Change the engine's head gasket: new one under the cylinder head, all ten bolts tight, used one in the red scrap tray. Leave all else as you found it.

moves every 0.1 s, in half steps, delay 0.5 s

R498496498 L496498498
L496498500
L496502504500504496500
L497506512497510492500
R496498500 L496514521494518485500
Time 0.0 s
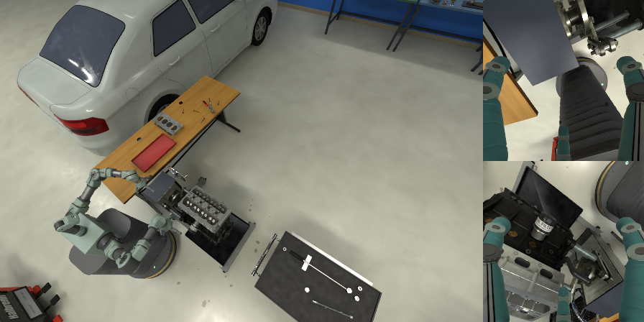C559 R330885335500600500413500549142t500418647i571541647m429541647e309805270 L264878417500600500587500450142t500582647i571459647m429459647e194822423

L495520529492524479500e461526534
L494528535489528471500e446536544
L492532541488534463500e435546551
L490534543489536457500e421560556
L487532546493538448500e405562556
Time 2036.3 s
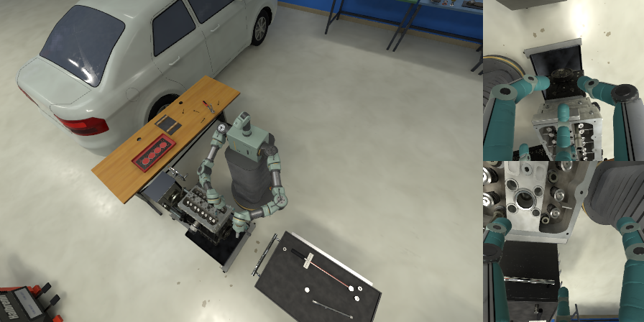C559 R429881371514599505575486565142t500420647i571541647m429541646e399842430 L460873325490599486475484404044t500530647i526485646m474485647e531822361

R479500548t500499500
R473502569t500502501
R477502573t500503501
R494506575t500507503
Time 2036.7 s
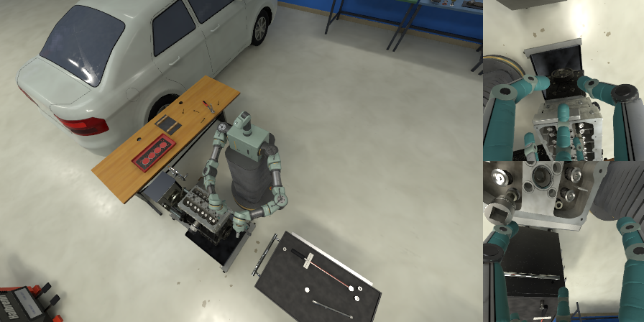C559 R433879361514599506575485564142t500423648i571541647m429541646e409835425 L461873325490598486475484404044t500530647i526485646m474485647e531822361

R514506559t500509504
R519500508
R518492460t500501500
R520490438t500499500
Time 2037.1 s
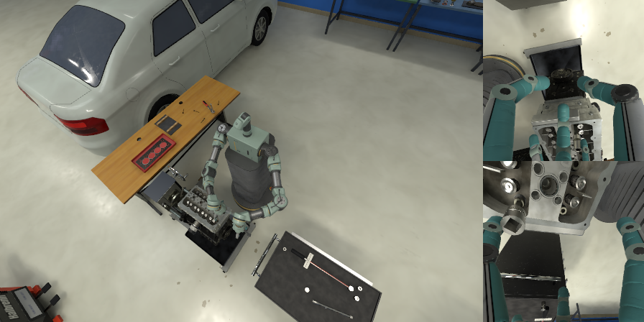C559 R428880365514599505575486565142t500410643i571541647m429541646e400840429 L460873325490599486475484404044t500530647i526485646m474485647e531821361

R520488438
R509488435t500489496
R490490445t500484494
R481496490t500487495
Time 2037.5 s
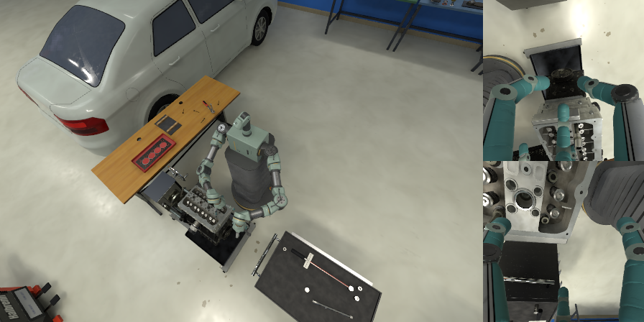C559 R429881373514599505575486565142t500419647i571541647m429541646e395842432 L460873325490599486475484405044t500530647i526485646m474485647e531822361

R480498536t500498499
R477502567t500502501
R475502571e419534537
R487506572t500505502e429526536
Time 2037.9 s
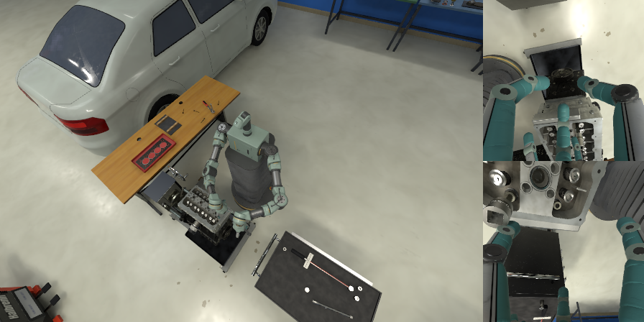C559 R433880362515599506575485564142t500426649i571541647m429541646e409836426 L461872325490598486475484405044t500530647i526485646m474485647e531822361

R507508570t500510504e445522530
R519502530t500509504
R518494478t500502501
R518490442t500499500
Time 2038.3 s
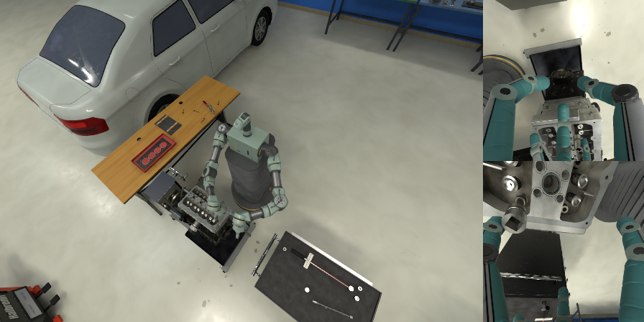C559 R429880363514599506575486565142t500413645i571541647m429541646e405838427 L460873324490599486475484404044t500530647i526485646m474485647e531822361

R520490438t500498499
R511488436t500494498
R495490436t500487495
R483494474t500487495
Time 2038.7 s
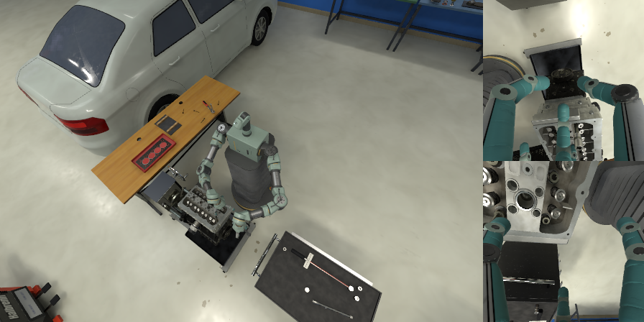C559 R429881373514599505575486565142t500419647i571541647m429541646e394842433 L460873325490599486475484405044t500530647i526485646m474485647e531822361

R483500526t500496498
R476502563t500501500
R471502573t500503501
R481502572
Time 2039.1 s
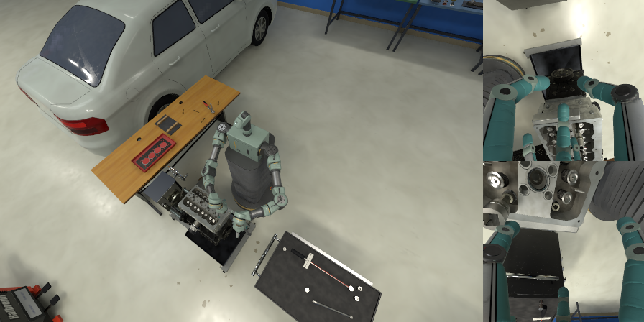C559 R433880363515599506575485564142t500426650i571541647m429541646e407837426 L460872325490598486475484405044t500530647i526485646m474485647e531822361

R500508574t500509504
R514506559t500509504
R510502535t500503502
Rt500499500
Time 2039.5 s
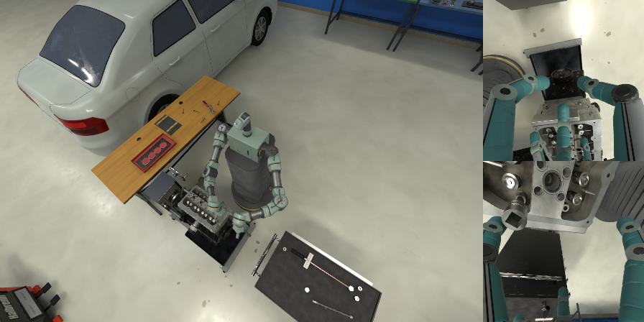C559 R430880362514599506575485565142t500415645i571541647m429541646e406837427 L460873324490599486475484404044t500530647i526485646m474485647e531821361

hold
hold
R503494476
R509490449
